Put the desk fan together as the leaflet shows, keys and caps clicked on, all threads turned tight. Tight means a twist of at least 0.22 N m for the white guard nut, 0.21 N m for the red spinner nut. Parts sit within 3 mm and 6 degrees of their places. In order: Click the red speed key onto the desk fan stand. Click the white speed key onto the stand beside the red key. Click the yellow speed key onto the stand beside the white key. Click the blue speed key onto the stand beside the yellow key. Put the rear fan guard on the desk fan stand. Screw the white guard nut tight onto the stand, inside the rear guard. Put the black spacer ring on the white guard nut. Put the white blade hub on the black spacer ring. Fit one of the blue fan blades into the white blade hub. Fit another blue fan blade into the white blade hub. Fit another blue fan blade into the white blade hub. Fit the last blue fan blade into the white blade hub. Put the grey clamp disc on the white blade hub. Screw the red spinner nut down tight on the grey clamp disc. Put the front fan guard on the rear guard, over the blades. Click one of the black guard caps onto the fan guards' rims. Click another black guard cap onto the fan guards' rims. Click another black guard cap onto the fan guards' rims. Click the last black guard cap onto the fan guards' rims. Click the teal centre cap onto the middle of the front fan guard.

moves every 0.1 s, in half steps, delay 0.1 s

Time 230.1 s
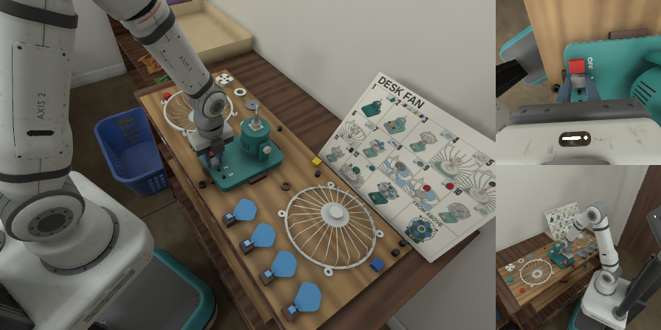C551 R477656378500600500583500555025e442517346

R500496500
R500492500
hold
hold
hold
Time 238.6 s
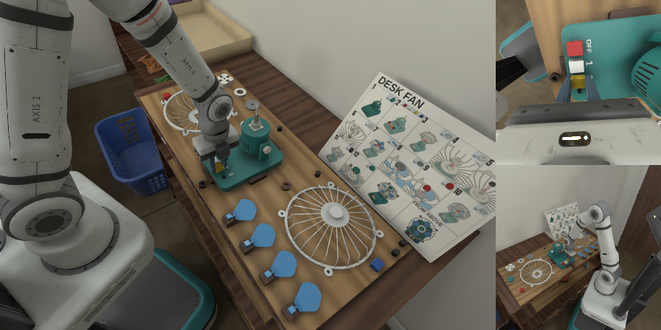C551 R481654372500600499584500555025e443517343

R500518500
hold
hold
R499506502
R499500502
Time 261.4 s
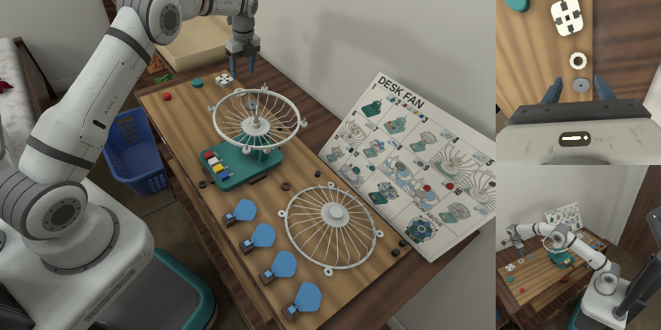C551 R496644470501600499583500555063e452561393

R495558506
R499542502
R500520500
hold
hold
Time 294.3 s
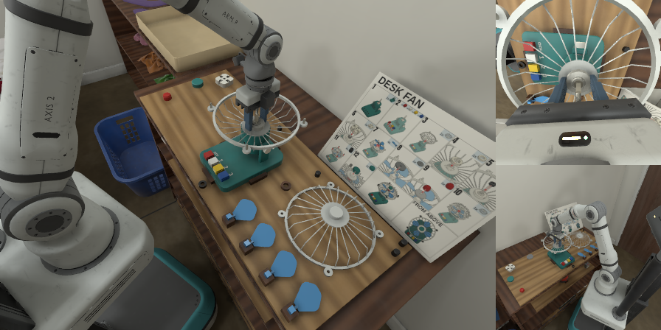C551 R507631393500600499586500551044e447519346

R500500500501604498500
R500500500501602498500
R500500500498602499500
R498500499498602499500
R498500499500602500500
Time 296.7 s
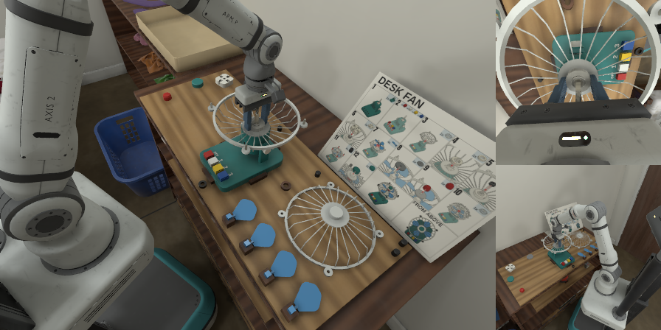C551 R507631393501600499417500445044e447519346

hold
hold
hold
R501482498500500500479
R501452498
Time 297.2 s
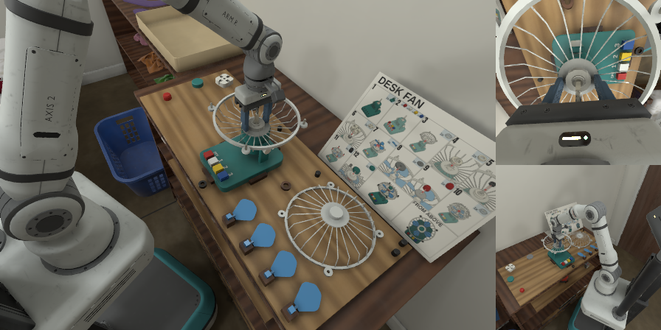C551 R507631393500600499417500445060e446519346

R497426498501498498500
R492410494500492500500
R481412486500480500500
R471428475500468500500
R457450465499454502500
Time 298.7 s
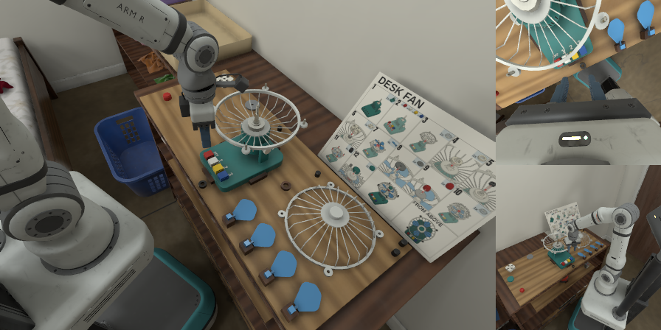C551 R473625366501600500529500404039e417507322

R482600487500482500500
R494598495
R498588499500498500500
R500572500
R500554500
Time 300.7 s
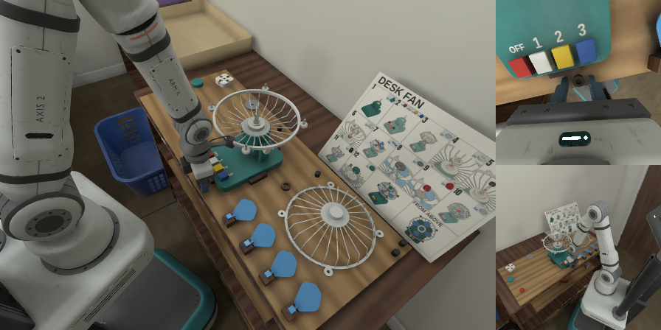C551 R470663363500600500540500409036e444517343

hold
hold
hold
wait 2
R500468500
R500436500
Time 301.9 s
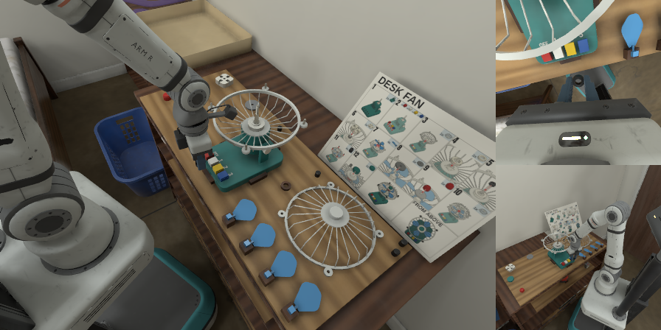C551 R471636364501600500540500408021e424508328

R532404527500496500500
R545414537500494500500
R556426545499492502500
R567442553499492502500
R577458561500492500500
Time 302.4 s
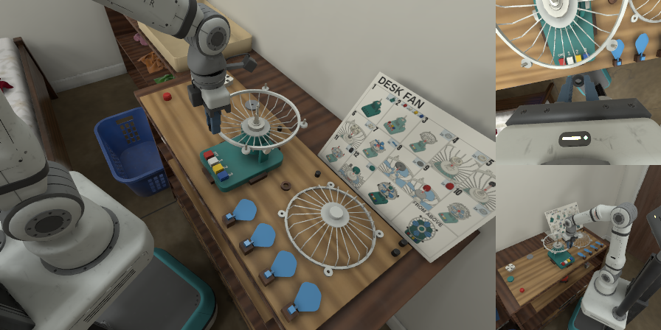C551 R482612373500600499545499411021e418507323

R582476564500490500500
R580490563500490500500
R572502557501492498500
R559508547501492498500
R540514533
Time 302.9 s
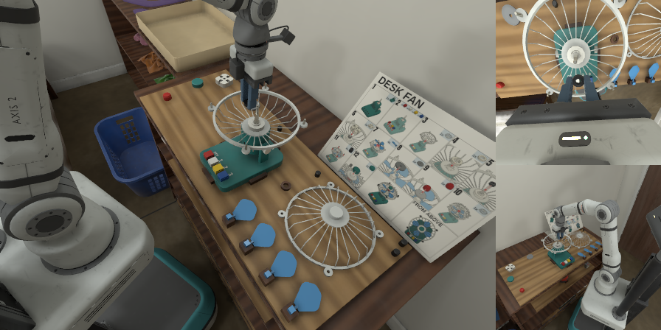C551 R504608390500600499553499415021e437513338

R523518520
R510512507501498498500
hold
R500500500
hold
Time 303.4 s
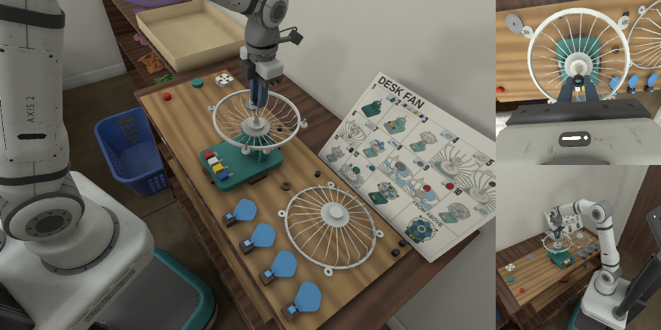C551 R507611393501600500554499416021e440515340

R500500500500500500504
R500502500
R498504499
R498508499
R500512500
R501520498
R500524500
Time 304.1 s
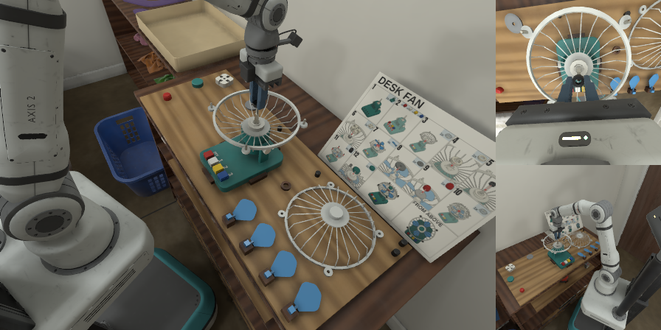C551 R507613393501600500554499416022e441515341

R500524500
R500522500
R500518500
R500516500
R500518500
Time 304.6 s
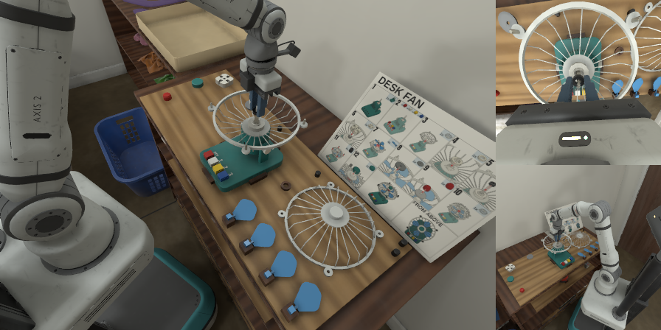C551 R507619393501600500554499416022e443516342

R500524500
R500526500
R500522500
R500516500
R500510500
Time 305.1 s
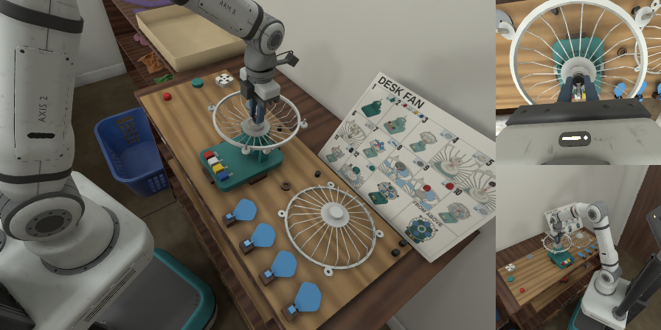C551 R507625393501600499554499416022e445518344

hold
hold
R500502500500500500513
hold
hold
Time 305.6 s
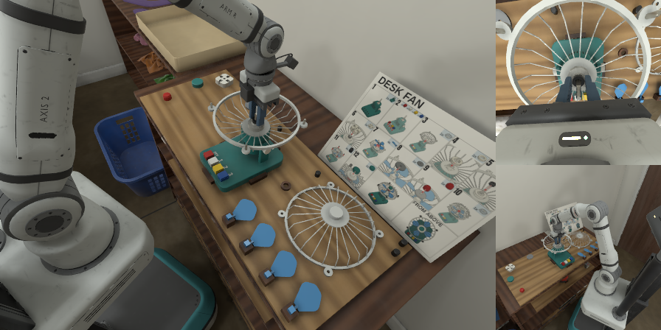C551 R507626393501600500554499416030e445518344

hold
R500494500500500500537
R500468500
R499440502
R496424509
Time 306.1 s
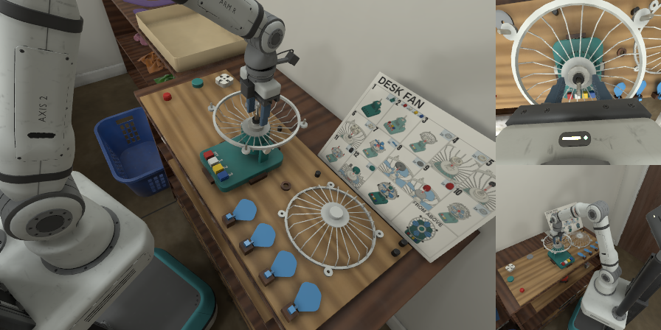C551 R508622393501600500554499416057e444517344

R492420524500498500500
R489436542499496502500
R484456558500496500500
R478480576500494500500
R472498590500494500500
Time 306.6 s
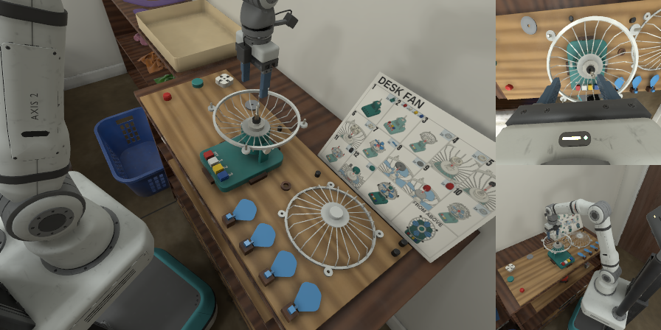C551 R504605406501600499557499418072e440516345

R472516597500494500500
R474528598502492501500
R473536592502492501500
R474542591500494500500
R474546591500494500500
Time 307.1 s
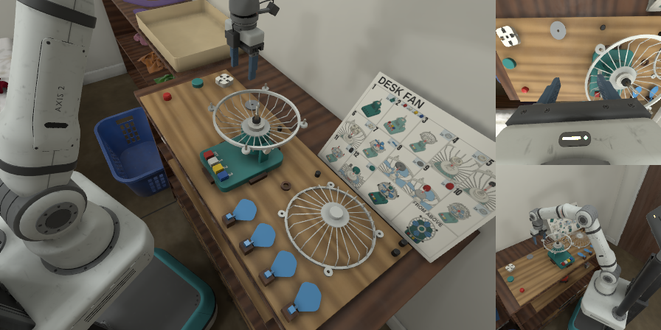C551 R497612429501600499562499421072e442523358

R472550590502494501500
R475552586503494500500
R476554585501494498500
R475556584501494498500
R475558584502494501500
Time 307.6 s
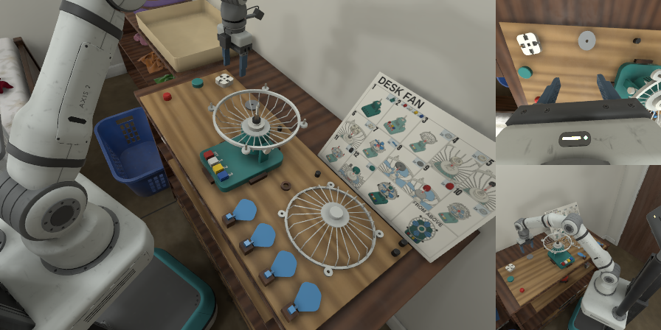C551 R489627456501600499566499425072e445539380

R476558582502494501500
R477560583501494498500
R476562582501494498500
R475562579502494501500
R479558572502494501500
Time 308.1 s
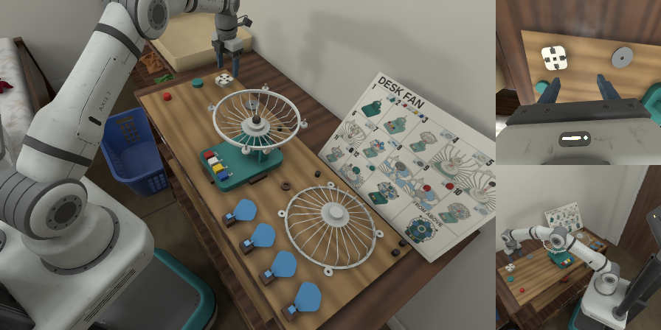C551 R482644478501600499571499429072e445562397

R483552562
R488540546501496498500
R491530531
R494514515
hold
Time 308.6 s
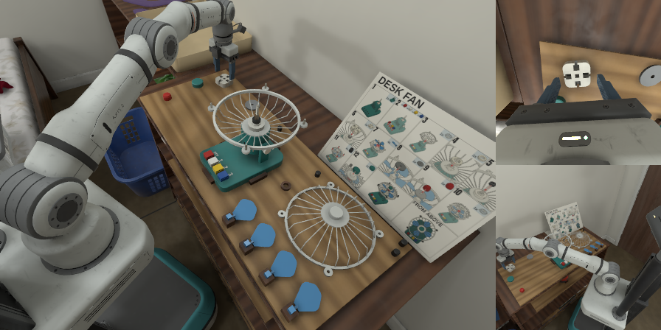C551 R479654490501600499573499431072e444580405

hold
hold
hold
R500520500
R500538500
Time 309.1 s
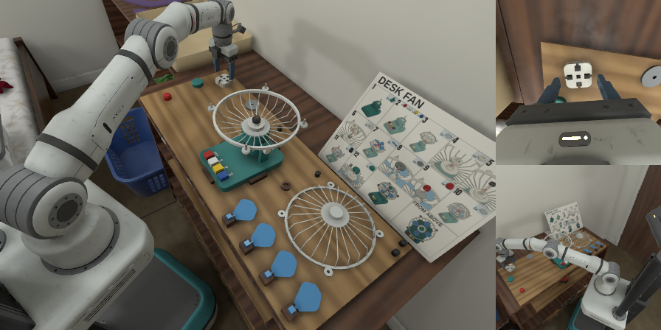C551 R479654490501600500573499431072e444580405

R500538500500502500500
R500524500
R500512500
R500506500
hold
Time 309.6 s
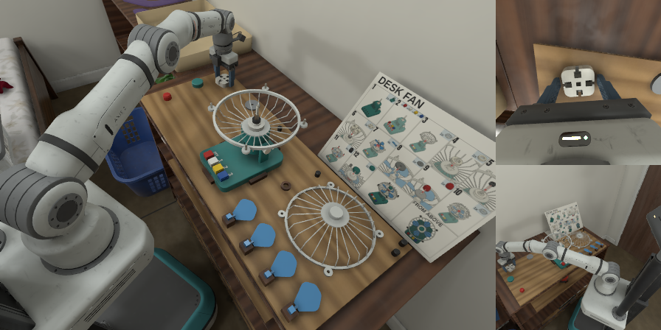C551 R479662490501600500572499431072e444584406

R500498500500500500460
R500498500500500500460
R500500500500500500460
hold
R498500499500500500460
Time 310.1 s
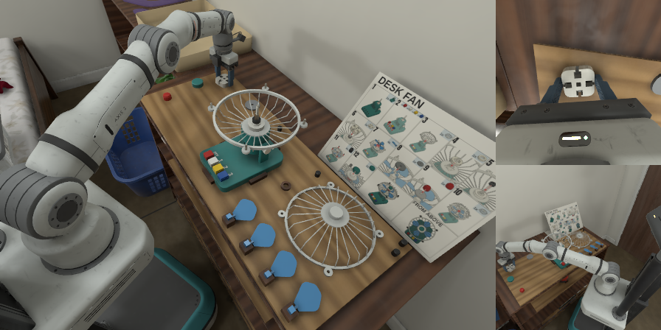C551 R479662490501600500572499431058e444584406

R500500500500500500490
R500500500500500500490
R501500498500500500490
hold
hold
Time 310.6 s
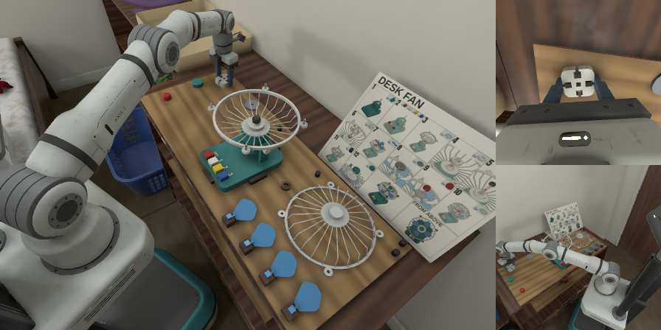C551 R479662490501600500572499431057e444584406

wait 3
R500468497
R502436491
R506412475
R513408457500502500500
R517412440500504500500
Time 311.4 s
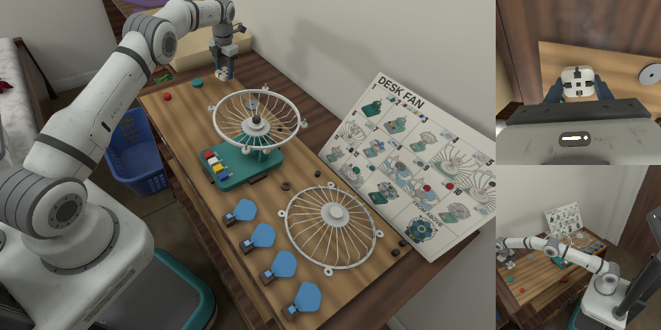C551 R480650487501600500572499431057e444574403

R520420427499506502500
R523428420499506502500
R525434416500506500500
R526442412498506499500
R526446409497506500500
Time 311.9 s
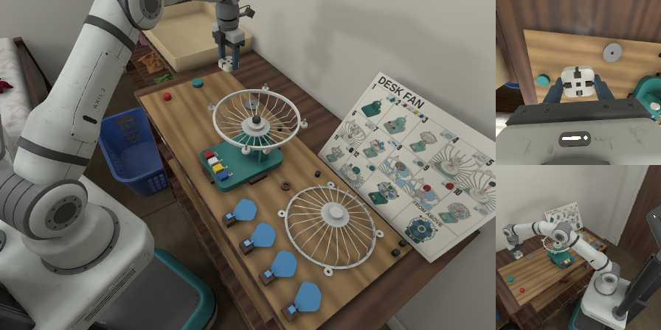C551 R486628465501600500568500427057e444543384

R527450408499506502500
R527454405500506500500
R528458403498506499500
R528460403497506500500
R529464402499506502500
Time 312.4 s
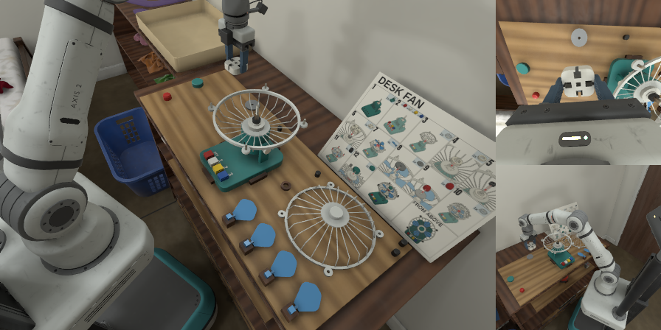C551 R493616442501600500564499423057e443529368

R529466402500508500500
R529470402498508499500
R530474400497506500500
R530480400499506502500
R529486402500506500500
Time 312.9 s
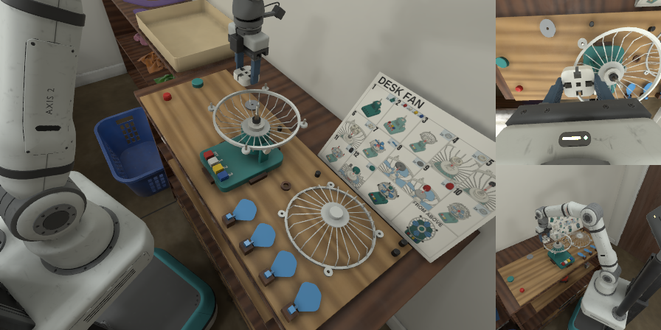C551 R501608415501600500559499419057e441519351

R525496414498506499500
R520506430498506499500
R514516455
R508522476
R503516492
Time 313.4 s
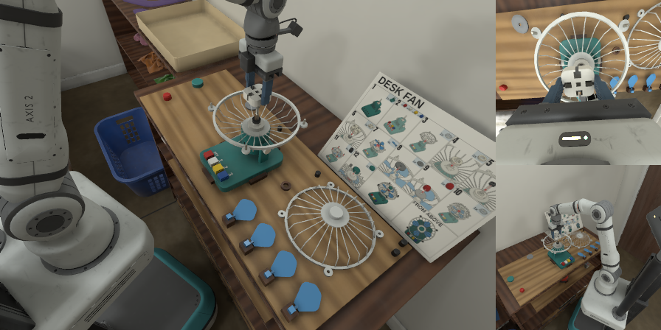C551 R507608394501600500555499417057e439515340

hold
hold
hold
R500502500500500500504
R500504500
R498508499
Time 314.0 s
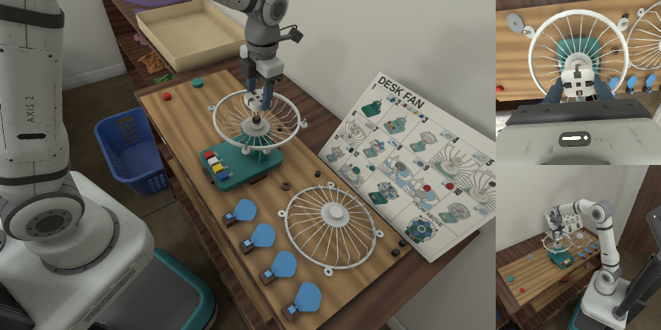C551 R508610393501600499555499417057e440515340

R498512499
R500518500
R500524500
R500526500
R500522500
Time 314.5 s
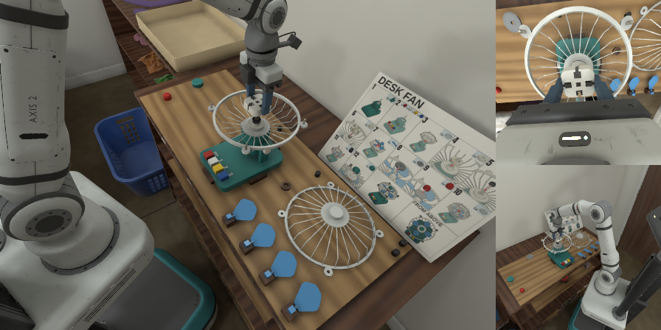C551 R507615393501600499555499417057e442516342

R500518500
R500514500
R500514500
R500516500
R500516500
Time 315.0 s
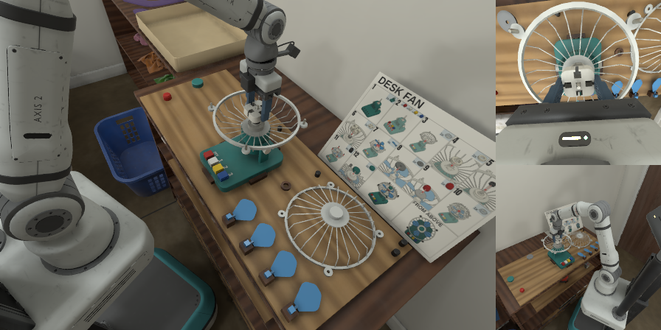C551 R508620393501600499555499417057e443517343

R500514500
R500510500
R500506500
R500504500
hold
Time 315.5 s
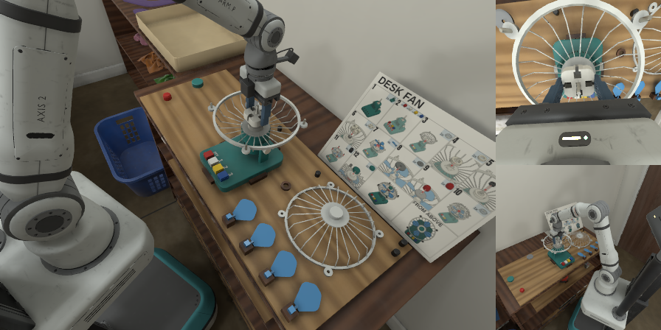C551 R508623393501600499555499417057e444517344

hold
R500500500500500500513
hold
hold
hold
R498486499
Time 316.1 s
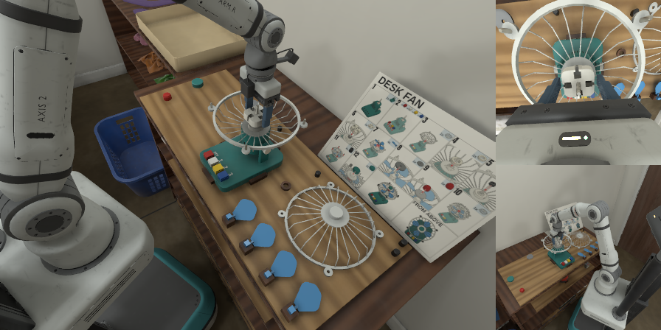C551 R508623393501600499555499417070e444517344

R498458499
R500442500500500500460
R501444498500500500460
R499458484500500500460
R497472465500500500460
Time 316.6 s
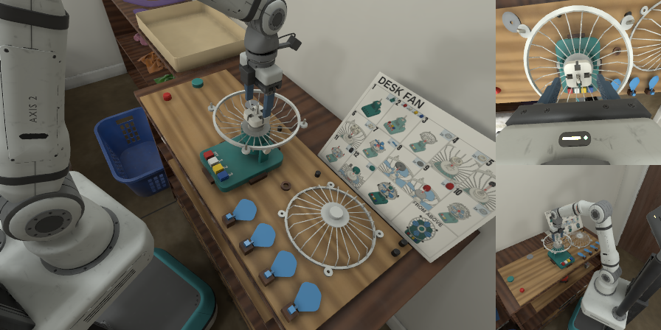C551 R508613392501600499555499417068e441515341

R494482438499500502465
R495486416
R494490402499502502500
R491496396
R492504394499500502500
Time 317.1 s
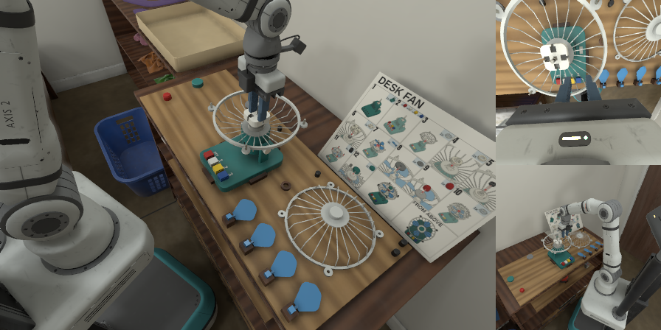C551 R506608374500600499555499416024e434511331

R492510394
R491518396498500503500
R492524398
R495534401
R492544404497500500500
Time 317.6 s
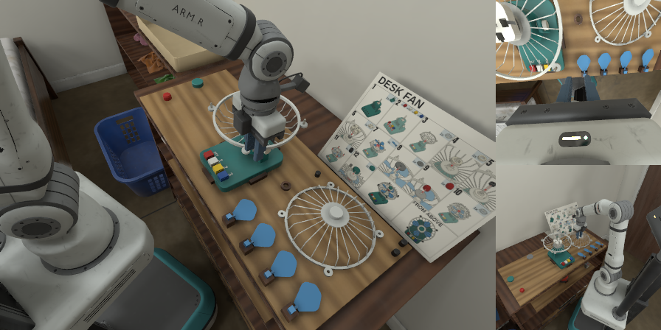C551 R504612346498600499555500416024e427508321

R493554410496500502500
R494566418
R496578432
R497588445499500502500
R497590460
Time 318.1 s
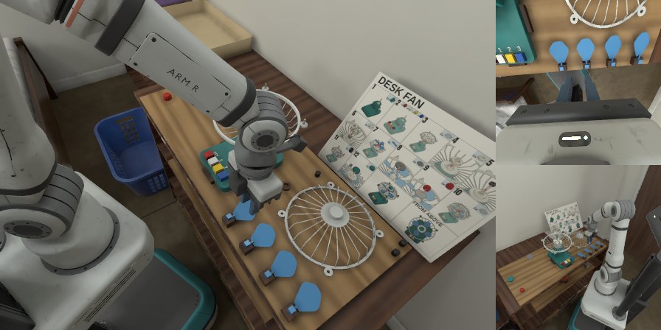C551 R502628323497600498555500416024e433509317

R498586476
R498572489
R499556494
R501534498
R500512500
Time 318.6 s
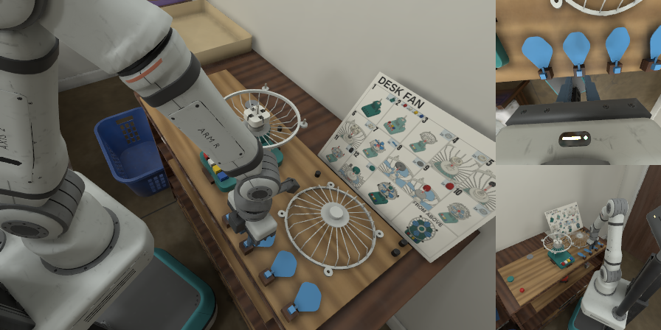C551 R502649316496600498555500417024e449515316

hold
hold
R500500500
R500510500
R503524500
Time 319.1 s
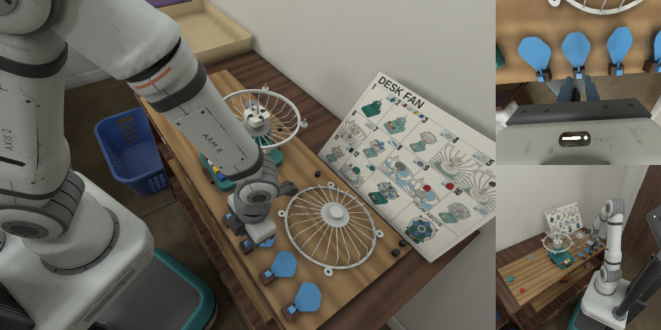C551 R502650316496600497555500416024e451516316

R504530498
R501526498
R498516499
hold
hold
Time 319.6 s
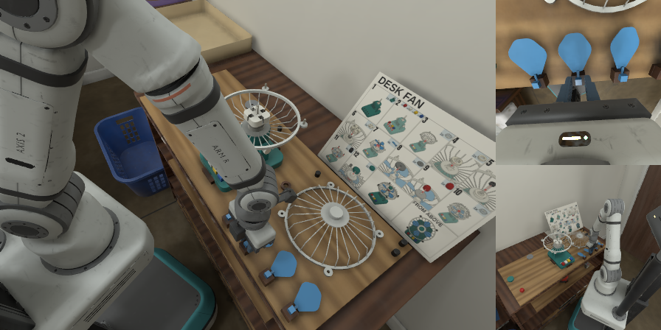C551 R502657316496600497555500416024e456519316

R500500500500500500476
hold
hold
hold
R500498500
hold
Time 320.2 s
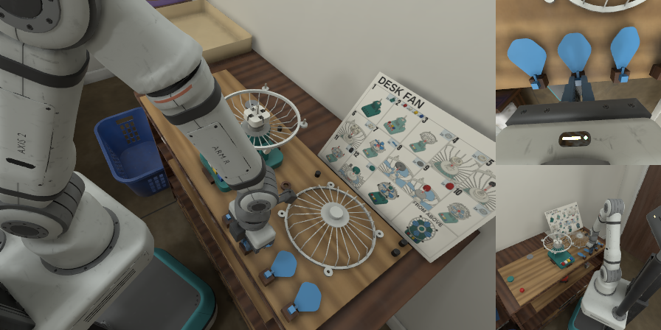C551 R502657316496600497555500416011e456519316

hold
hold
R500470500
R502438501
R500412503
R501402506
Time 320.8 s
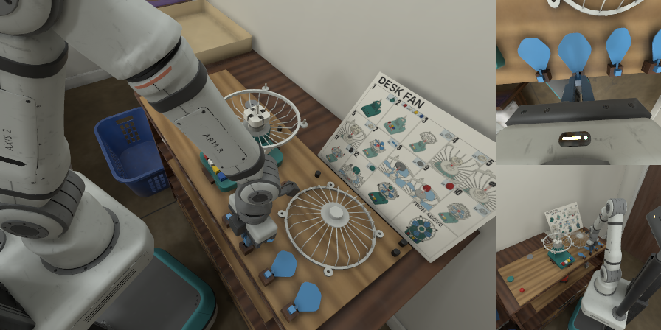C551 R502645316497600497555500416011e446514316

R501400516500500500500
R501402528
R506408545500500500500
R508416559
R509428574503500500500
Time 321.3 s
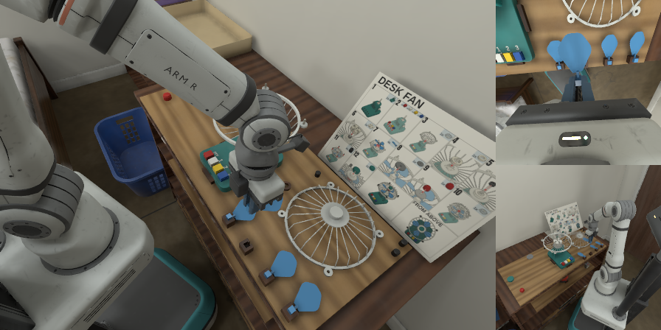C551 R503619326497600497555499416011e429508318

R510438583
R511450588
R512458594501500498500
R512468600
R513474602
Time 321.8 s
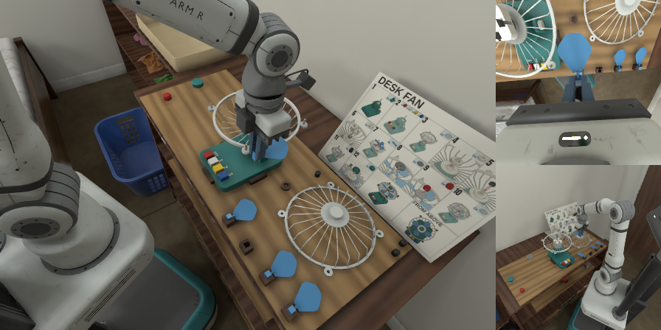C551 R506606348499600497555499416011e427508321

R513482602503500500500
R513488602
R513492602504500498500
R513498602
R512502597
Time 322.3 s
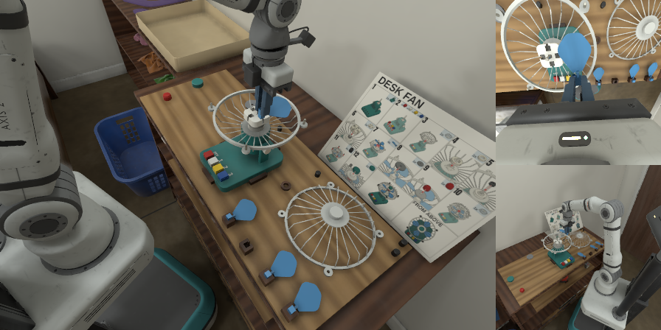C551 R510602379500600499555499416011e436512333

R509506587501500498500
R508508569
R505512546
R503526522
R502542507
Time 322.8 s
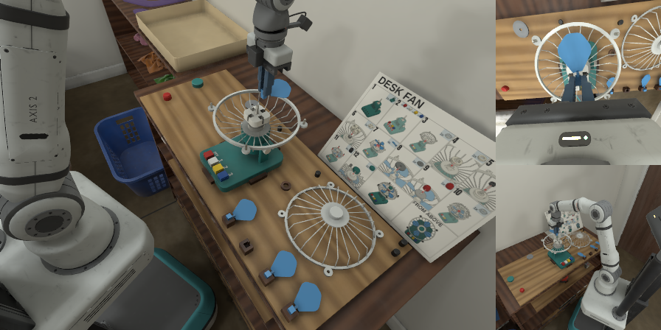C551 R511606395500600499555499416011e442516342

R500546500
R500540500
R500522500
hold
hold
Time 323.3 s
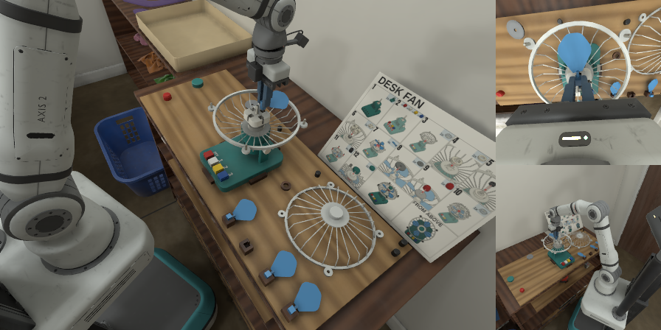C551 R511614395500600500555499416011e444517343

hold
R500504500
R500506500500498500500
R500510500
R500514500
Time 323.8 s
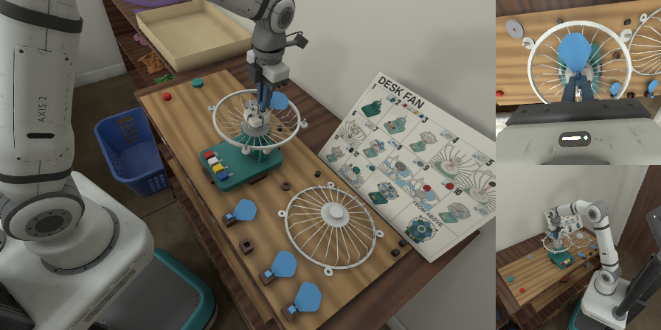C551 R511615395500600500555499417011e444517343

R500518500
R500520500
R500516500
R500508500
hold
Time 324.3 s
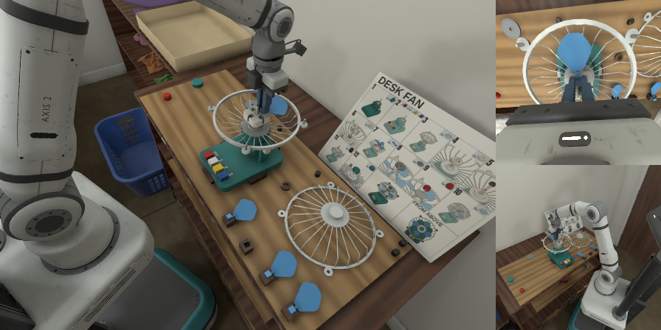C551 R512619395500600500555499417011e446518345

R500500500
hold
hold
R500500500500500500510
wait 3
R500486497
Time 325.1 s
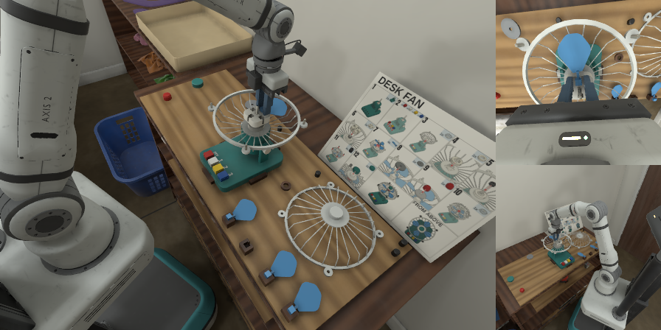C551 R512619395500600500555499417021e446519345

R499458494
R501442486500500500503
R500444473
R501460453
R500478430
